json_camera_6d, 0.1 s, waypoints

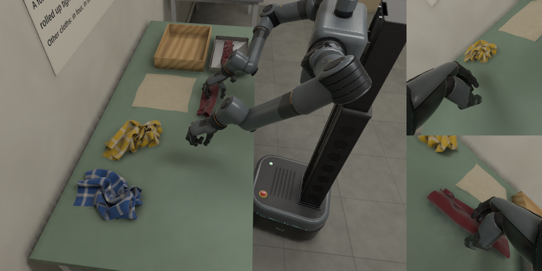R 57 -192 1451, 8 69 72, -98 -10 20, 50, tips 16 14 123, 27 80 124, 6 80 124, -16 80 121. L -9 23 1120, -1 68 73, 98 14 -11, 19, tips 16 -29 124, 25 -65 124, 6 -64 124, -13 -40 66. Base. Camera 963, 1 -68 -73
{"right": {"position": [0.057, -0.192, 1.451], "rotation": [-0.209, 0.715, -0.668, -0.975, -0.099, 0.199], "gripper": 0.050, "thumb": [0.016, 0.014, 0.123], "index": [0.027, 0.080, 0.124], "middle": [0.006, 0.080, 0.124], "ring": [-0.016, 0.080, 0.121]}, "left": {"position": [-0.009, 0.023, 1.120], "rotation": [0.174, -0.720, 0.671, 0.985, 0.137, -0.108], "gripper": 0.019, "thumb": [0.016, -0.029, 0.124], "index": [0.025, -0.065, 0.124], "middle": [0.006, -0.064, 0.124], "ring": [-0.013, -0.040, 0.066]}, "base": [0.000, 0.000, 0.000]}

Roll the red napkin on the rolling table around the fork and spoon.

{"right": {"position": [0.057, -0.189, 1.456], "rotation": [-0.209, 0.714, -0.668, -0.975, -0.099, 0.199], "gripper": 0.049, "thumb": [0.017, 0.014, 0.123], "index": [0.027, 0.080, 0.124], "middle": [0.006, 0.080, 0.124], "ring": [-0.016, 0.080, 0.121]}, "left": {"position": [-0.009, 0.022, 1.120], "rotation": [0.180, -0.721, 0.669, 0.984, 0.138, -0.116], "gripper": 0.018, "thumb": [0.017, -0.029, 0.124], "index": [0.025, -0.066, 0.125], "middle": [0.006, -0.064, 0.124], "ring": [-0.013, -0.040, 0.066]}, "base": [0.000, 0.000, 0.000]}
